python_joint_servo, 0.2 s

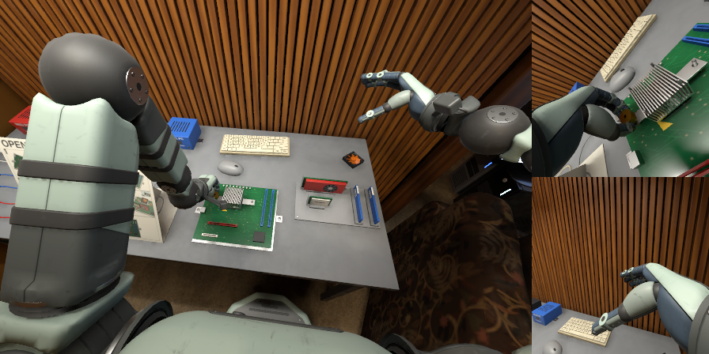R joints 143 68 49 120 12 3 -15, 529 -148 398, 26 82 -50, 94 -8 34, 81, tips 13 -10 103, 18 89 104, 3 90 105, -11 90 102. L joints 130 0 -4 129 -2 38 1, 452 222 59, 3 0 -100, -100 -6 -3, 16, tips 12 -24 105, 21 -54 106, 5 -51 105, -8 -36 47. Torso joints 728. Base. Head 7 54. Camera 126 9 651, 58 7 -81, 12 -99 0
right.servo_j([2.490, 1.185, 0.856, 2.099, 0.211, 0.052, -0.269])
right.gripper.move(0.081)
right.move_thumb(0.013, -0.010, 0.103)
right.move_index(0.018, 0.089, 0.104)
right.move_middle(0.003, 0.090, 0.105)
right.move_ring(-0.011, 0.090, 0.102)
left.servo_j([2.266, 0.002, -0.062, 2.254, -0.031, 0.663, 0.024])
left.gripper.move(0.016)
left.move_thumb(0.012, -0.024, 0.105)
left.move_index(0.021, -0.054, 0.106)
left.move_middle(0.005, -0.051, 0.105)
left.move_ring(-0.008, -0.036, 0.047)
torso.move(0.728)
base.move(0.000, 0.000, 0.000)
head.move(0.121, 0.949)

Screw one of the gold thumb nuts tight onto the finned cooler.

right.servo_j([2.490, 1.186, 0.856, 2.097, 0.212, 0.049, -0.269])
left.servo_j([2.261, 0.019, -0.096, 2.253, -0.123, 0.672, -0.098])
left.gripper.move(0.001)
left.move_thumb(0.017, -0.041, 0.099)
left.move_index(0.018, -0.040, 0.101)
left.move_middle(0.005, -0.048, 0.104)
left.move_ring(-0.008, -0.035, 0.047)
